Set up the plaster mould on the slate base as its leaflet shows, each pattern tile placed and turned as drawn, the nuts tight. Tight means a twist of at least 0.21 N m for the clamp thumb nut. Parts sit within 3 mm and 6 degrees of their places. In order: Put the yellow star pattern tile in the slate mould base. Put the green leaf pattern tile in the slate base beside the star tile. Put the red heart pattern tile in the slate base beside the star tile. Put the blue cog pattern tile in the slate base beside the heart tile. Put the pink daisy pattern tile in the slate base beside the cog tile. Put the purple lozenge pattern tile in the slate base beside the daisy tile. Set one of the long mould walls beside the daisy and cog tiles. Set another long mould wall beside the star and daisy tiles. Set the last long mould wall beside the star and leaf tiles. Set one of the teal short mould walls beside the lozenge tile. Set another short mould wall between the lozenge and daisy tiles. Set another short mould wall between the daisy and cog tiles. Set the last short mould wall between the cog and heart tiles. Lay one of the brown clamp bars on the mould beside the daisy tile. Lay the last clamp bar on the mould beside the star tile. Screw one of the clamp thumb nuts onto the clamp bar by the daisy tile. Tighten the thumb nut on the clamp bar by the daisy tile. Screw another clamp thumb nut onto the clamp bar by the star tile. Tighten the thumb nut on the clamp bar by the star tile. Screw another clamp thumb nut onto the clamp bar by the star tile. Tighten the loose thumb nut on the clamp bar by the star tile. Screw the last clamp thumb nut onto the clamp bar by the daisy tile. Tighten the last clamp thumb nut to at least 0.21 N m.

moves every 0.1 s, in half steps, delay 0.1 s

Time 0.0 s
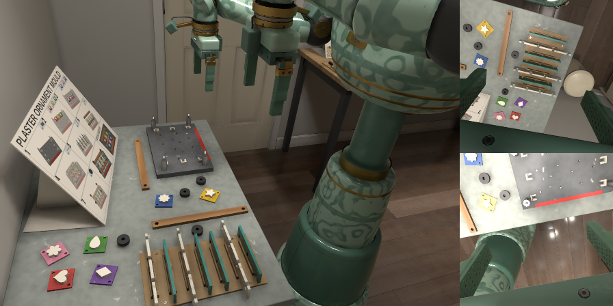C535 R485594472500600500469500595110e557551470 L514565389500600500531500405110e552513327

hold
Re500502513
Re500504530
Re500504540
L502498501
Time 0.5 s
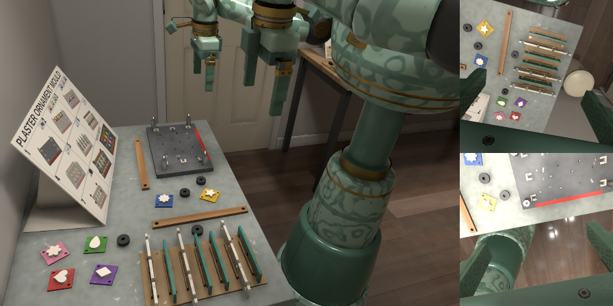C535 R485594472500600500469500595110e557552473 L514565389500600500532500405110e552513327

hold
hold
hold
B501498497
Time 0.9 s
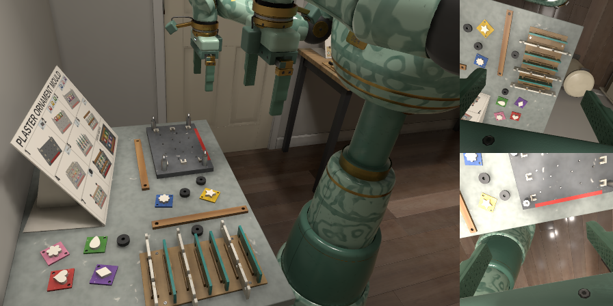C535 R485594472500600500469500595110e557552476 L514565389500600500531500405110e552513327

B505493491
R500500503 B510485482
B514478472
B517472464
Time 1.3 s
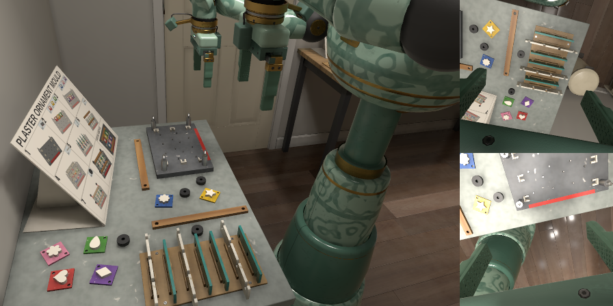C535 R484594479500600500473500596110e555552479 L510565395499600500528500404110e546513331

B520466458
B523462453
B525458448
B526456445
